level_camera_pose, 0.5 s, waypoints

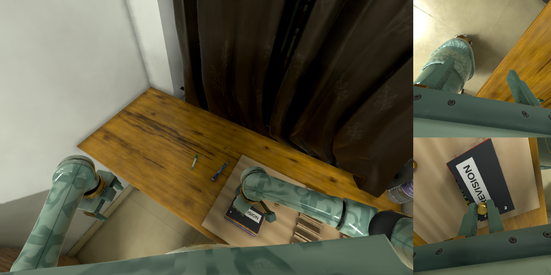R 137 691 203, 0 100 0, -69 0 -73, 17. L -312 608 190, -1 100 0, 23 1 97, 91. Base. Camera 1540, 0 80 60, 100 0 0
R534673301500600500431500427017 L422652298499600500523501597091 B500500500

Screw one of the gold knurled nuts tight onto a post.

R530675305500600500431500427012
